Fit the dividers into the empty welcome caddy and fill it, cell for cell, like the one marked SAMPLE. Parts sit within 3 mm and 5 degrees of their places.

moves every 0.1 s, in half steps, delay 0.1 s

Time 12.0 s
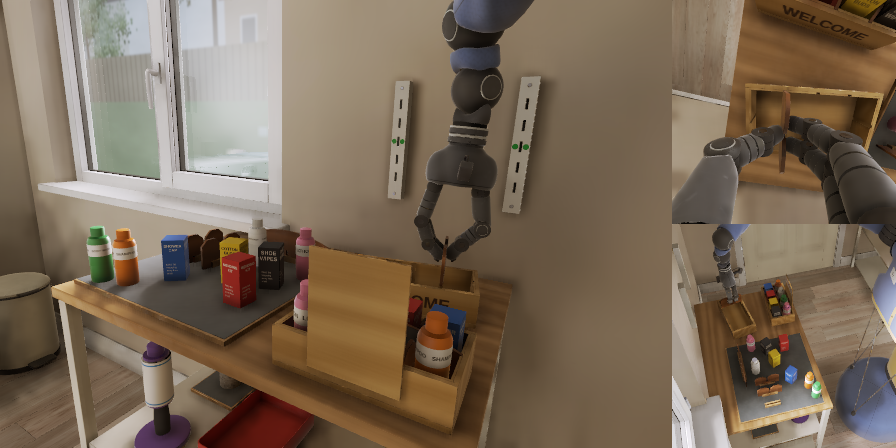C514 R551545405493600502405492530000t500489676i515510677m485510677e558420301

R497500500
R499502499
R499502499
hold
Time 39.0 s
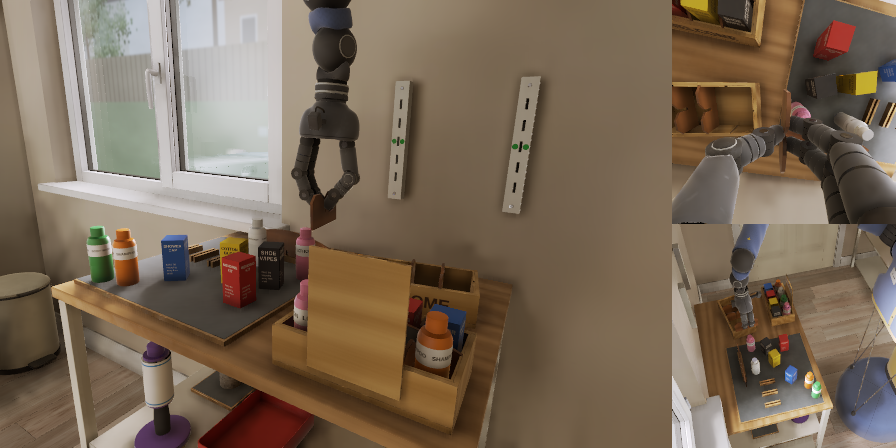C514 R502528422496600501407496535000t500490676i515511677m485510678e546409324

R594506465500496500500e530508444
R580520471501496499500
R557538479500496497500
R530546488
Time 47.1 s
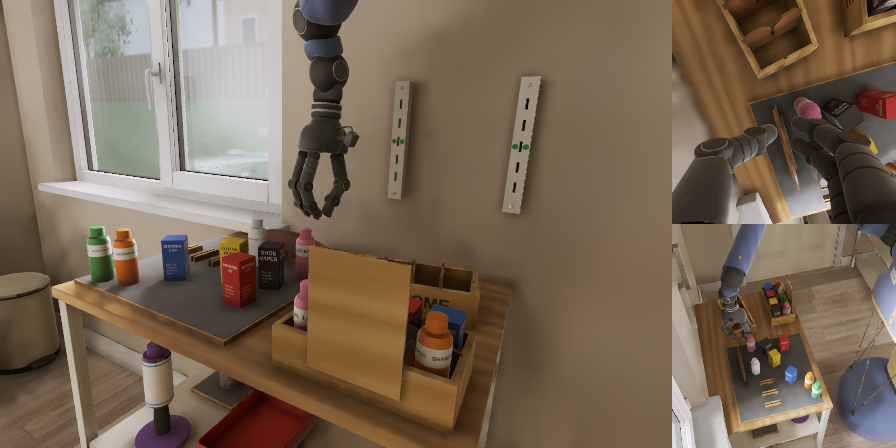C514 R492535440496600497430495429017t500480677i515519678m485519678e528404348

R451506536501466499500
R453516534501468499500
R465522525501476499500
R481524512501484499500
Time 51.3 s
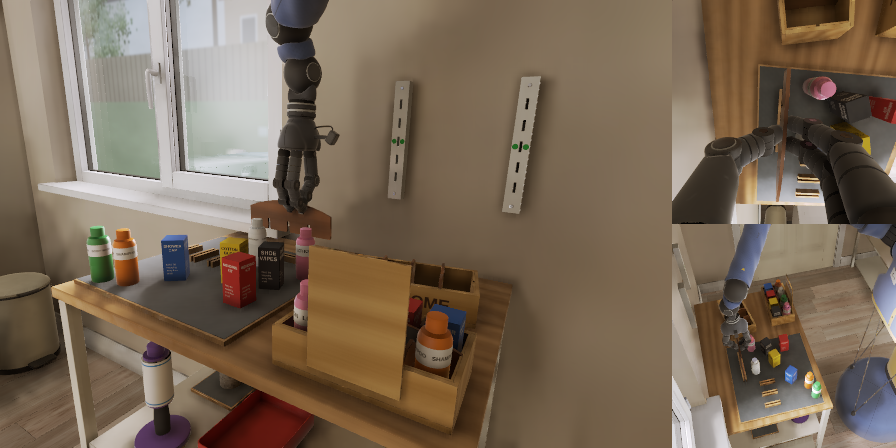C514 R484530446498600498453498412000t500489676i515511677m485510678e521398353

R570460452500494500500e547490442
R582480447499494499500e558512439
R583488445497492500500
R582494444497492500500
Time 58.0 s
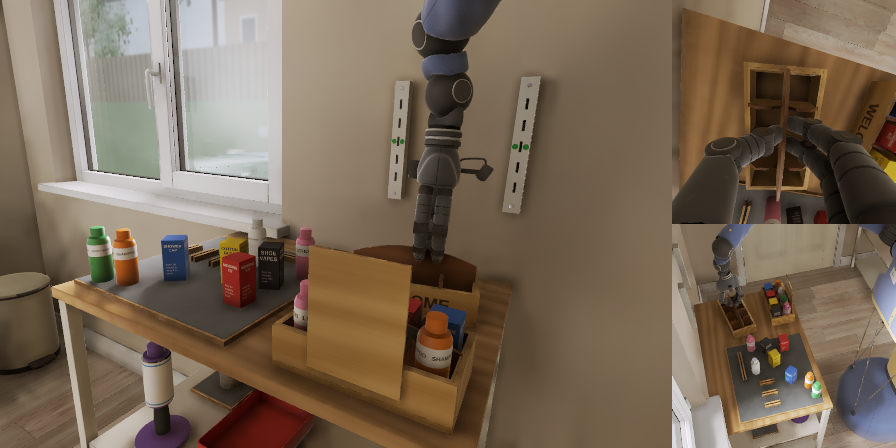C514 R544547407496600495470494405000t500489676i515511677m485510678e554418312

R496518498
R497512500
R499510499e504522502
R497506497e506528500
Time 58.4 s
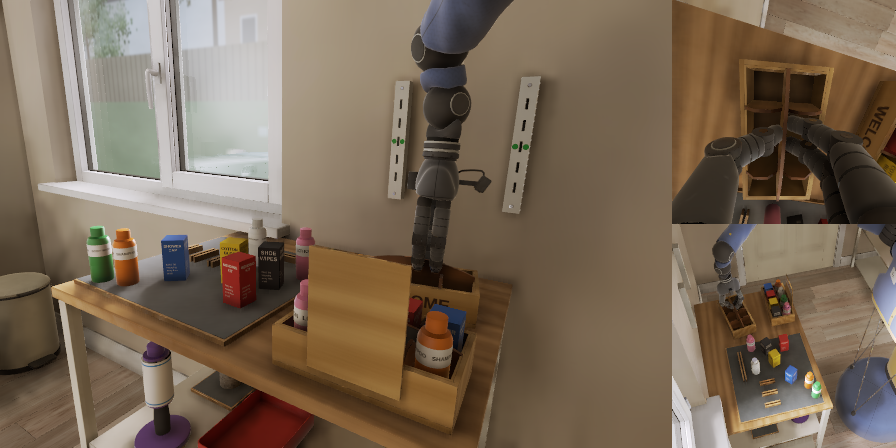C514 R544552407496600495470494405000t500489676i515511677m485510678e554421313

R496504498e506528500
R497500500e503518503
Re500510506
hold
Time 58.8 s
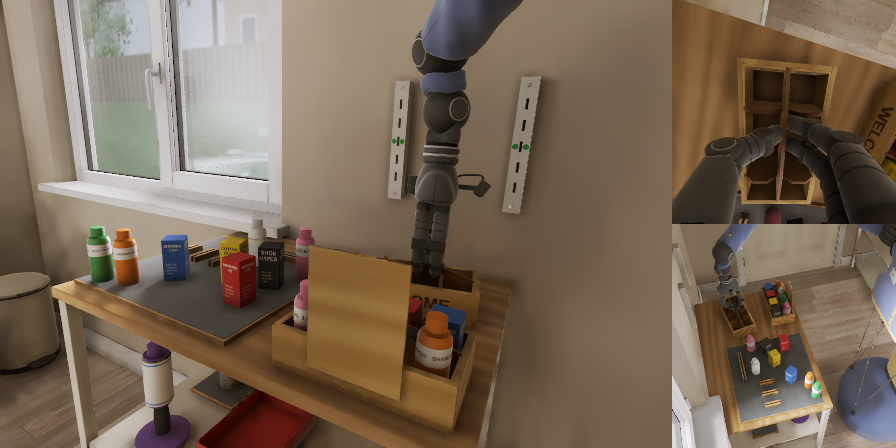C514 R544553407496600495470494405000t500489676i515511677m485510678e555424312

hold
Rt500517491i500487494m500484492
R499494499t500506497i500495498m500494498
Rt500499500i500501500m500501500
R496490498t500498500i500502500m500502500
R496472498t500498500i500503500m500503500
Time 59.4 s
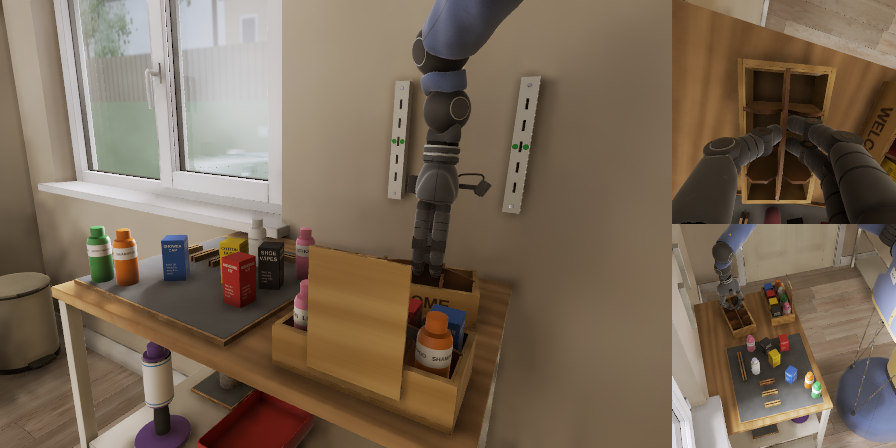C514 R544552407496600495470494405003t500487677i515512678m485512679e555423312

R494450500t500497500i500504500m500504500
R474432502501498499500t500488499i500512500m500512499
R448428506t500481500i500520501m500519500
R421446510503498497500t500481500i500518501m500519500
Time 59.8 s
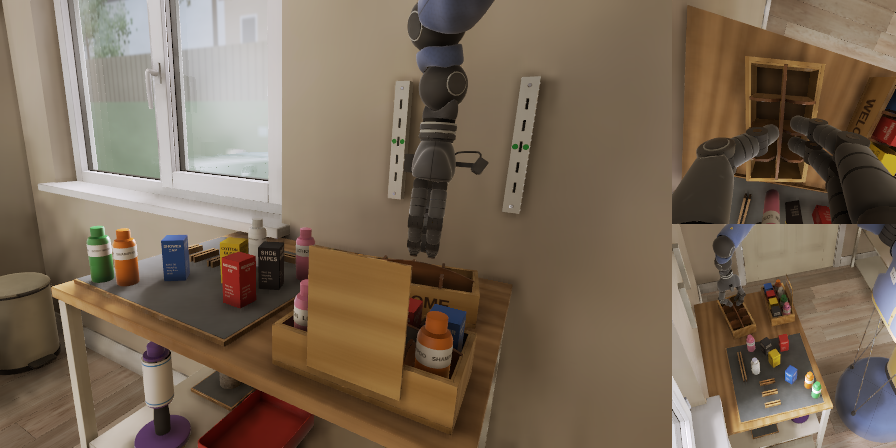C514 R539540408497600496471496404026t500475676i515524678m485523678e555417310

R404468512506496497500e490484515
R395484512507494499500e488490522
R394490513507496499500e487496529
R392496512507496499500
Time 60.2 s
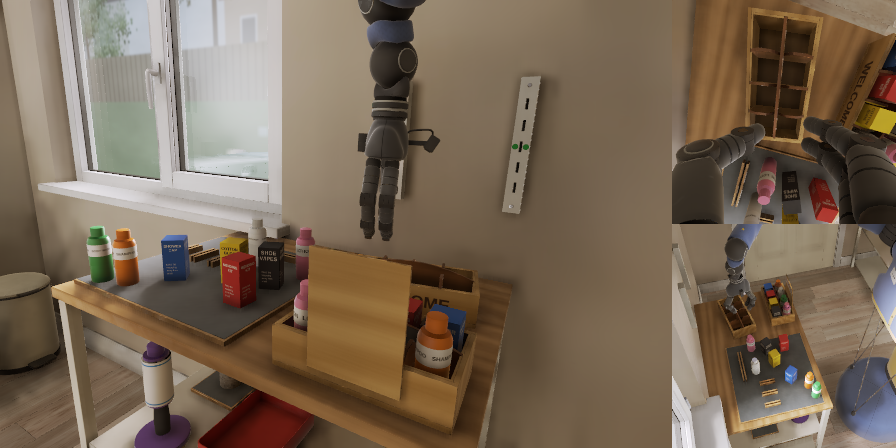C514 R517535411500600501474501403049t500463677i515535678m485535678e552414314

R392496512507494499500
R392498512507494499500
R392498512507494499500e479498542
R392498512507494499500e476496545
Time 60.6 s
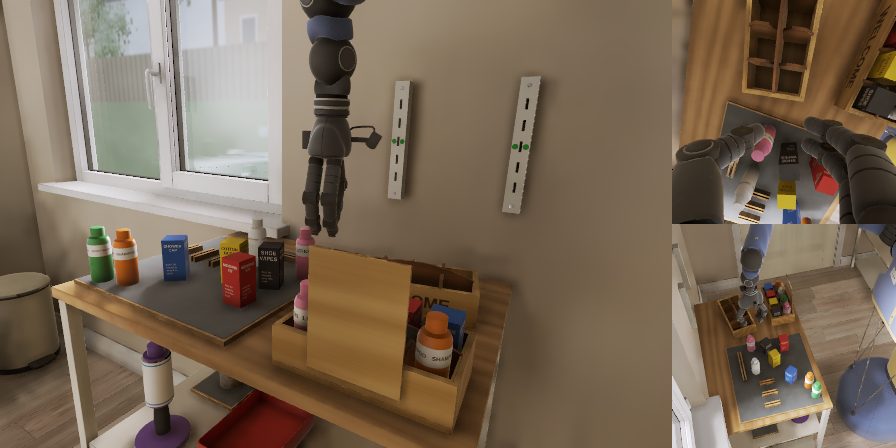C514 R494536414501600507478507403050t500463677i515535678m485535678e547413324

R392496512508496500500e473500548
R392498512508496500500
R395498512507494499500
R402498511507496499500
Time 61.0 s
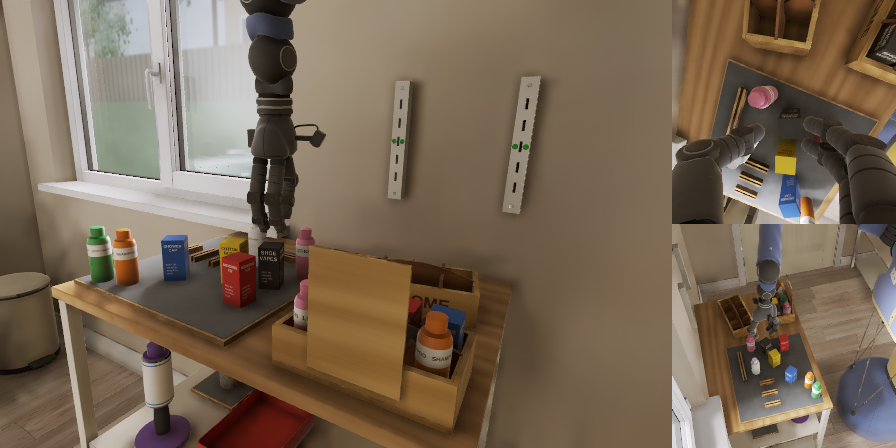C514 R471536417502599513482513402050t500463677i515535678m485535678e540413336

R412498509506498500500e463500552
R433502506503498500500
R455502505
R473502504
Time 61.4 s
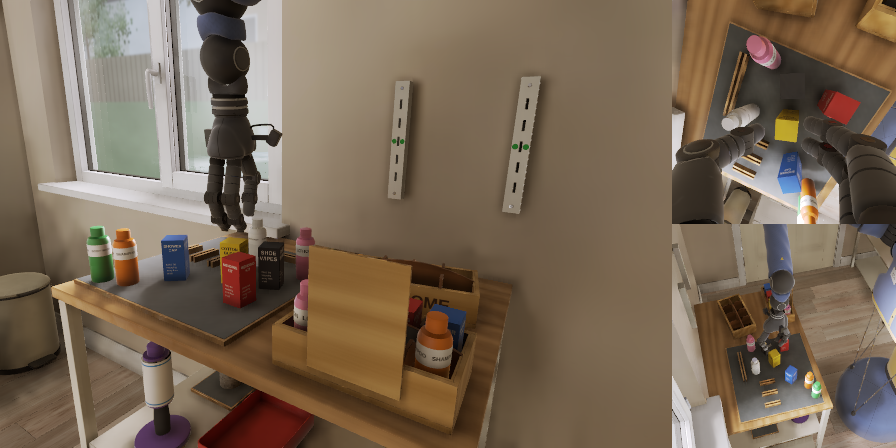C514 R456536419503599515483515403050t500463677i515535678m485535678e533412346

R483502502
R489502500
R493502498
hold
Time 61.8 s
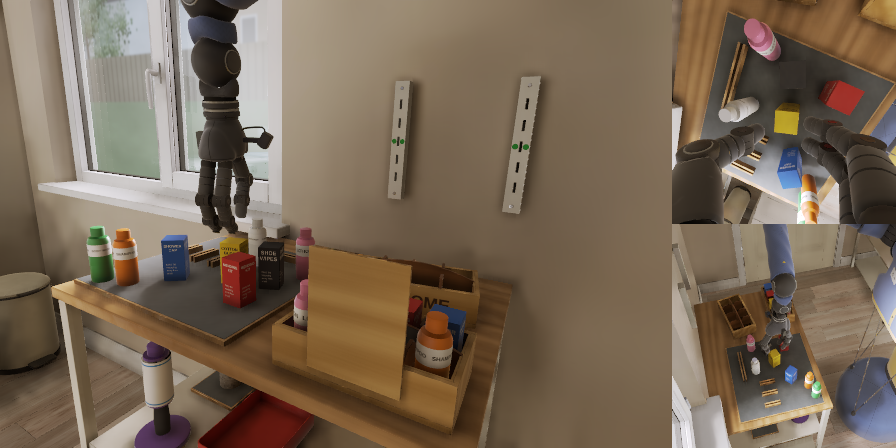C514 R454537419503599515483515403050t500463677i515535678m485535678e532413348

R497500500
hold
hold
hold
R499516501501498499500t500497500i500503500m500503500
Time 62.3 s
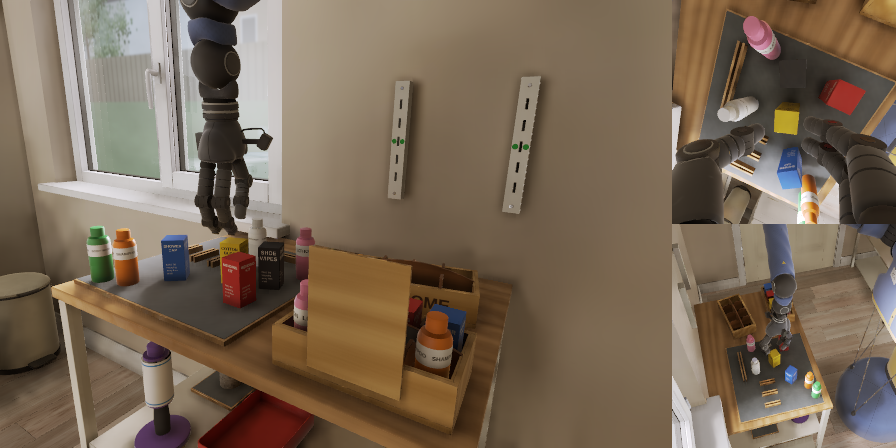C514 R454537419503599515483515403050t500463677i515535678m485535678e532413348

R500534503
R500538503t500498500
R499532501
R497524497
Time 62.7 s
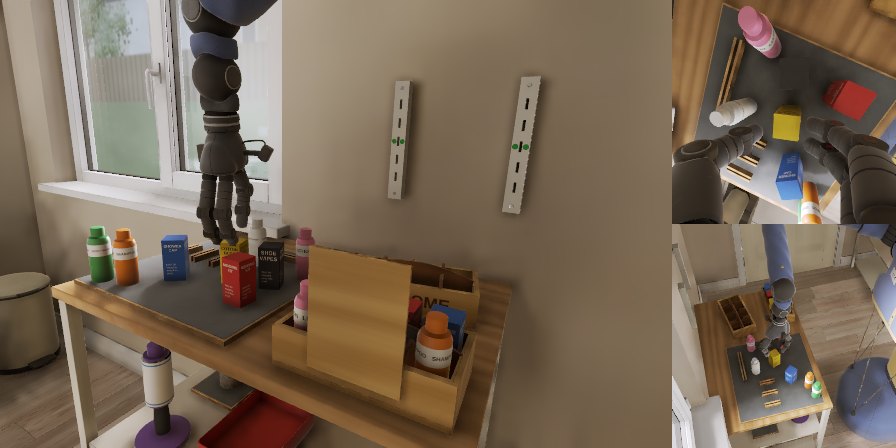C514 R454544420503599516484516403055t500461676i515538678m485538678e532419350

R497516497
R497510497e503508500
R499506499e500502500
hold
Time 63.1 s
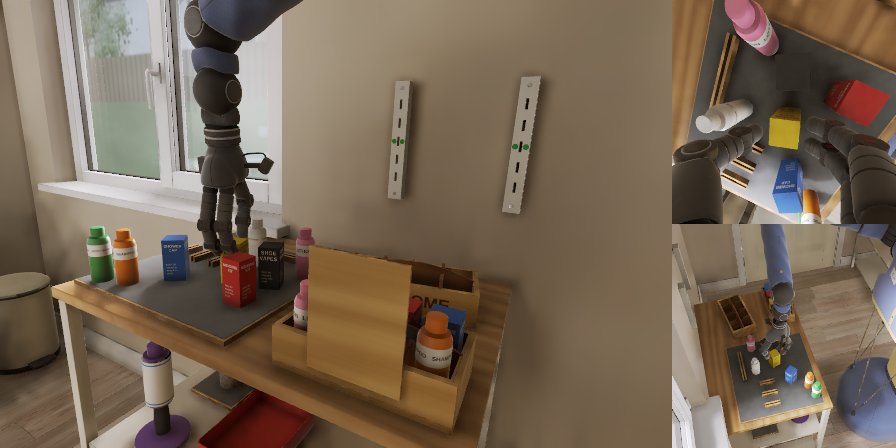C514 R454548420503599516484516403055t500461676i515538678m485538678e532420350

hold
hold
Rt500505500i500494500m500494500
hold
Rt500505500i500494500m500494500
